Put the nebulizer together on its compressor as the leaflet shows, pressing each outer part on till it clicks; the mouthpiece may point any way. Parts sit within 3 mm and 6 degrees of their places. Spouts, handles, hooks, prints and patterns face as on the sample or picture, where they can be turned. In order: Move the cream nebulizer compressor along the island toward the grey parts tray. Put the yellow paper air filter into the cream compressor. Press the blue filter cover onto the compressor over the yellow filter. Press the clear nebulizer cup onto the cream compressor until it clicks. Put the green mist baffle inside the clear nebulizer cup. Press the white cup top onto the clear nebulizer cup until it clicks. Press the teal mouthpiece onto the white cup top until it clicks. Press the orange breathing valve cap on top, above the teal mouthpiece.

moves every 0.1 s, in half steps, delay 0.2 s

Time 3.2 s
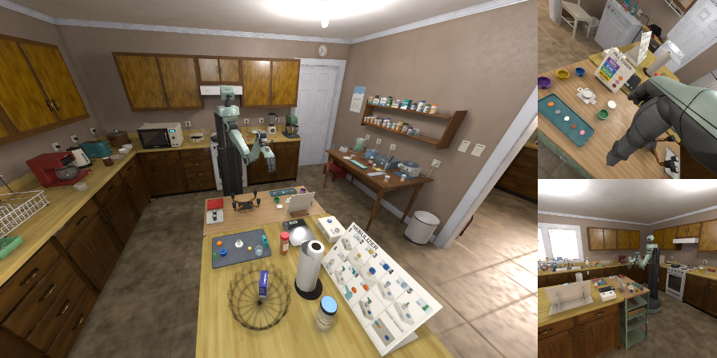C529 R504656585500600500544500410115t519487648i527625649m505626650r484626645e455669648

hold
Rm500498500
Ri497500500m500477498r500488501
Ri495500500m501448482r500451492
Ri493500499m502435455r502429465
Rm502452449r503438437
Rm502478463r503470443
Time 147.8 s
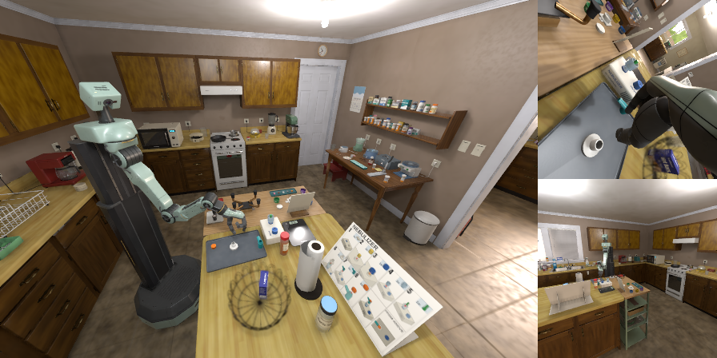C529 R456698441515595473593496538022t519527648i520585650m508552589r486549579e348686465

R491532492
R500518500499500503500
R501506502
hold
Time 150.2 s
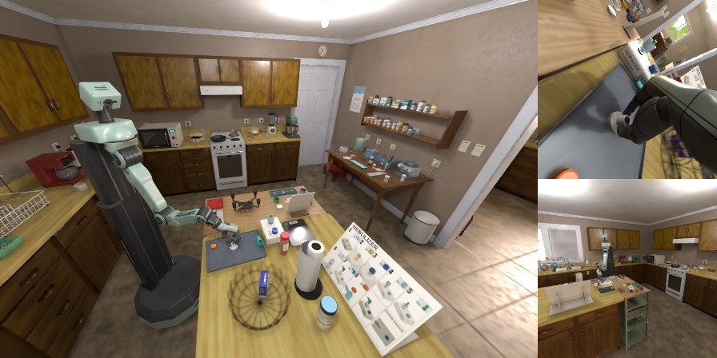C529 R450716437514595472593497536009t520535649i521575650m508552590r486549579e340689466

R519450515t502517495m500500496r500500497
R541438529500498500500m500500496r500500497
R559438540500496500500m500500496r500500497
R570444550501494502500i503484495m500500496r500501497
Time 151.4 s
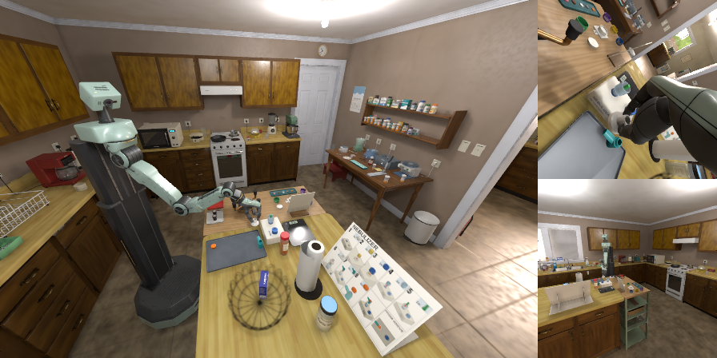C529 R487686463515595474590498545007t519537648i522573650m509553577r486550569e378666471

R573478553501494497500
R565494547
R540512527499498498500
R513522507
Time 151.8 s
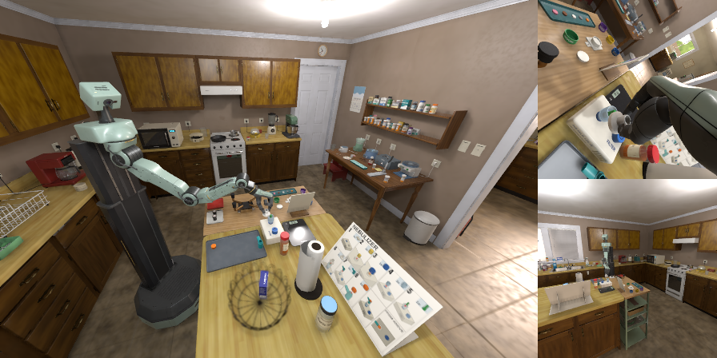C529 R504679475516595475588498548007t519537648i522573650m509554576r486551567e390651475

R499520496
R497510497
hold
hold
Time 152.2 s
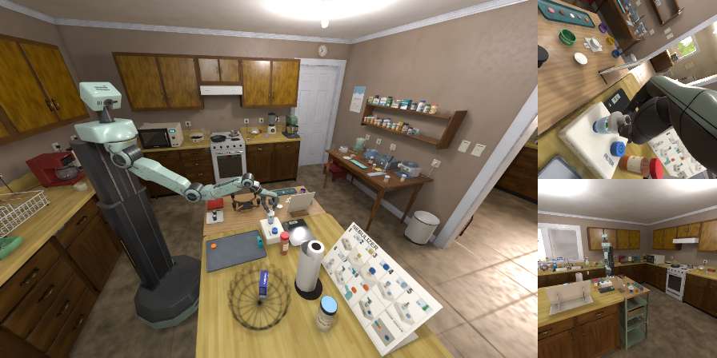C529 R507683477517595474587498549007t519537648i522573650m509554576r486551567e390651476

Rt504516496m500501500
hold
hold
hold
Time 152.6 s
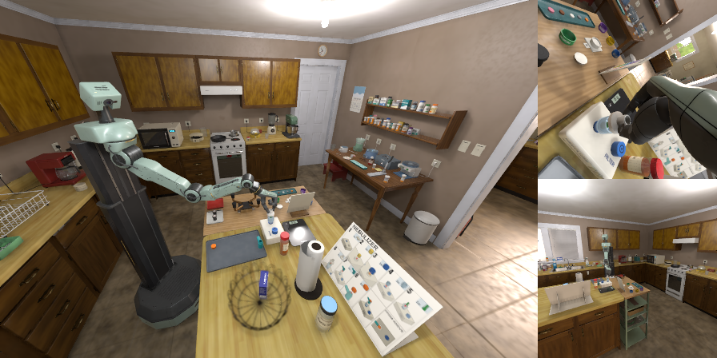C529 R507683477517595474587497549007t520537648i522573650m509554576r486551567e390652476

R500506500
R500512500501500497500
R499516498
R499518498
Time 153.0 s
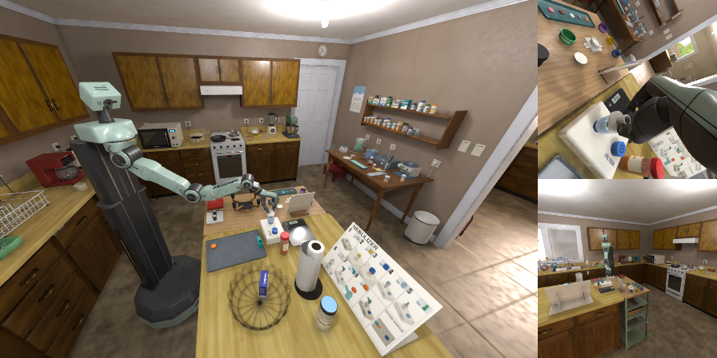C529 R507684477517595474587497549008t521537648i522573650m509554576r486551567e390652476

R500518500
R500514500
hold
hold
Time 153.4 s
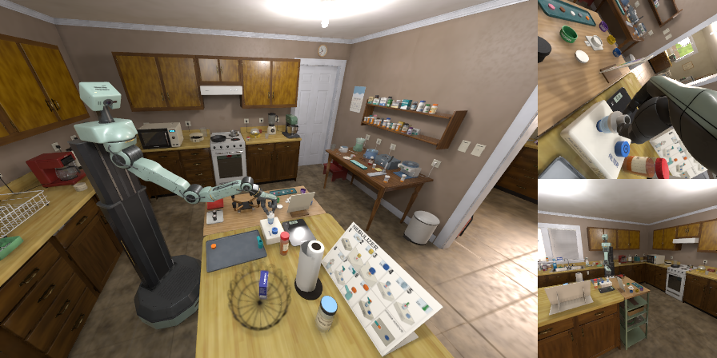C529 R507688477518595475587496549008t521537648i522573650m509554576r486551567e389653476

hold
R500506500t502525491i504475490m500499501r500500501
R501514502t503534486i505467485
R499518503i506466484
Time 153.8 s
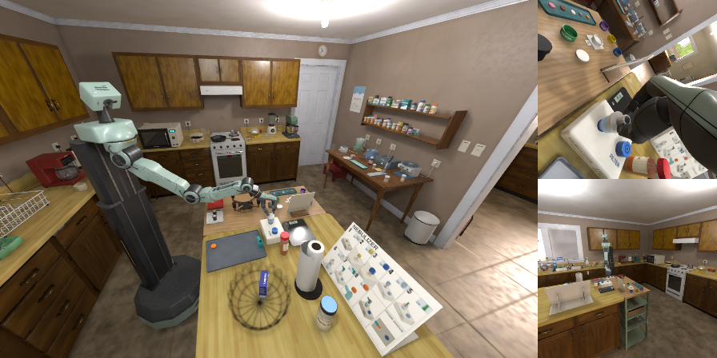C529 R507688477518595475587496549008t521537648i522573650m509554576r486551567e389654476

R499524503t505535485i505465484
R500530500m500501499r500500499
R500534500i507466484
R500534500t506535486
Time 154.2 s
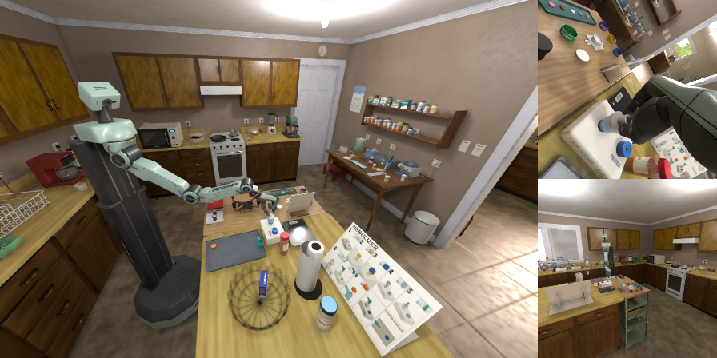C529 R507689477519595475587495549006t518538648i521573649m509553577r486551568e388654476

hold
hold
R500540500
R502546499
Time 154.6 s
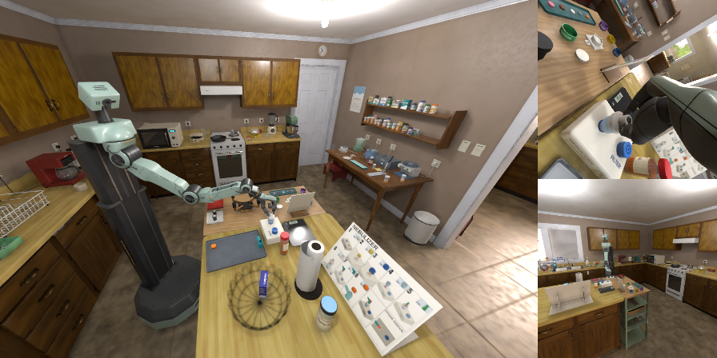C529 R507689477520595475587494549006t517538648i521573649m509554576r486551567e388654476

R501550497
R502550499
R502552499
hold
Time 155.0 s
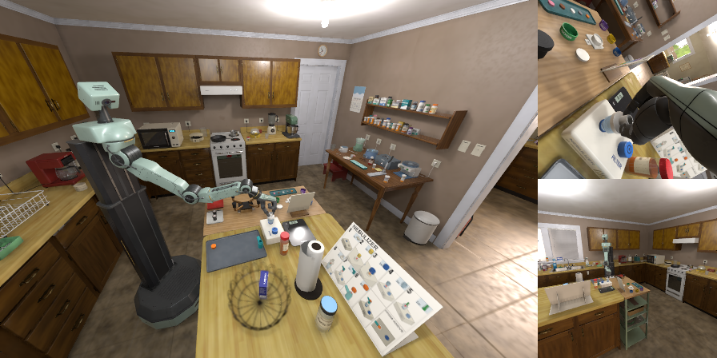C529 R507690477520595475587494548006t516538647i521573649m509554576r486551567e388655476

hold
R502536499
R501520497
R502506499
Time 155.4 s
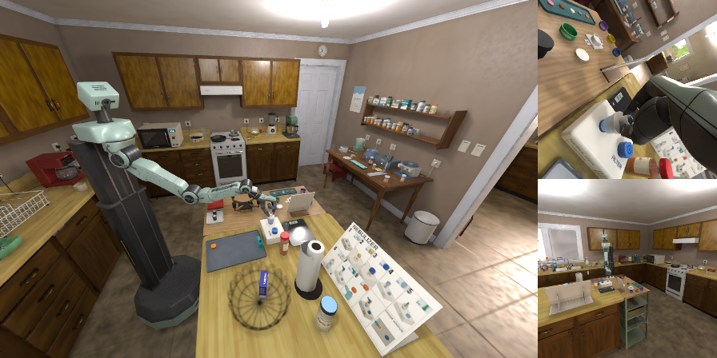C529 R507690477521594475587493548006t515538647i521572649m509554576r486551567e388655476

R502494499
R502492499
hold
hold
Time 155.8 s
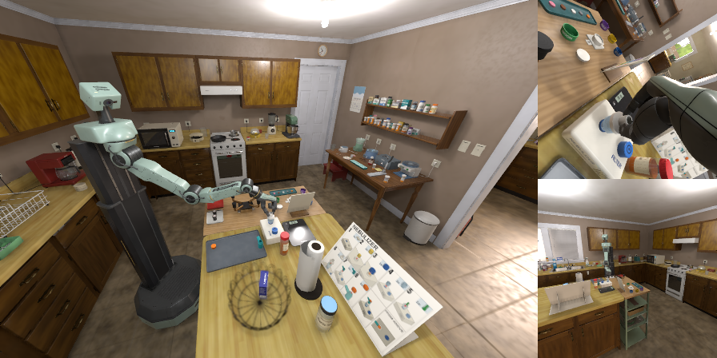C529 R507690477518595475587496549007t517537648i521572649m509554576r486551567e388654476

R500496500t503519494i503482494
R500500500t499500500i500499500
Rt500499500i500501500
hold
Rt501500500i500501500
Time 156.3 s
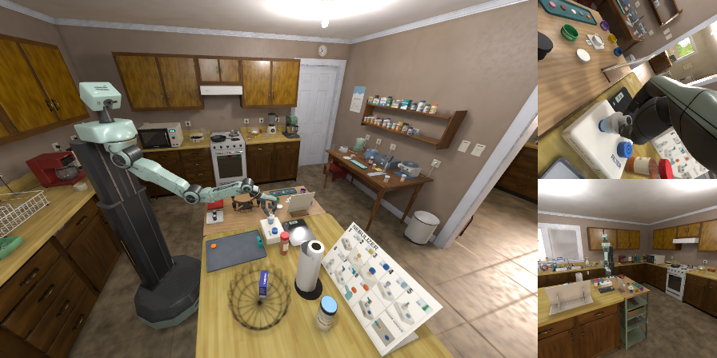C529 R507690477518595475587496549009t517535648i521573650m509554576r486551567e389654476

hold
Rt500496500i499505500m500500501r500500501
Rt501493500i498510500m500500502r500498506
Rt502493500m500498508
Rt502497500i499505500m499498510r500499506
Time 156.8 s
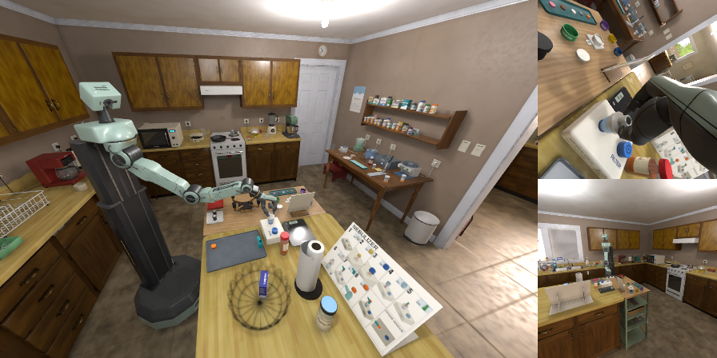C529 R507690477518595475587496549014t517533648i521577650m509554576r486551568e389654476

R500498500m499498509r500499507
R500486500m500500503r500499506
R497472497m500500503
R494458487498508501500m500500503r500500502
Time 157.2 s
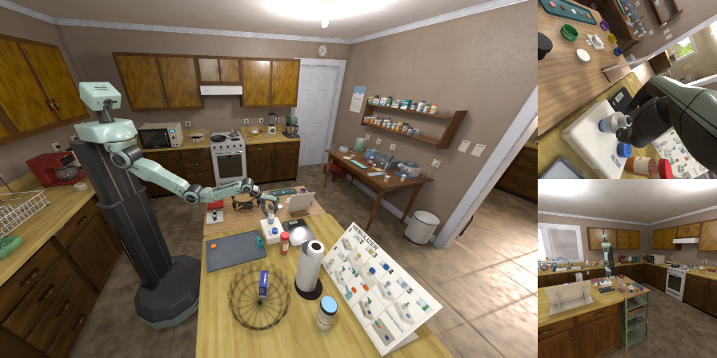C529 R507689477518595475587496549021t519528648i520584650m508552586r487549576e389654476

R490452474498518501500m500500503
R486474462498526501500m500501502
R481504452498532501500
R480522448498536501500
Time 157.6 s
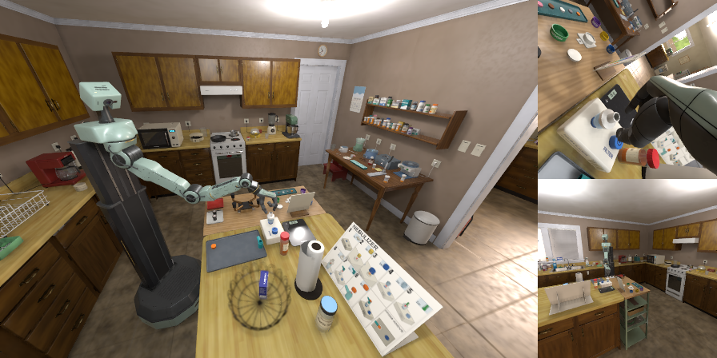C529 R505680473516595473591496540021t519528648i520584650m508552589r487548579e389653476

R482526449497536499500
R482526449496534499500
R480528450496534501500
R480526450496534501500
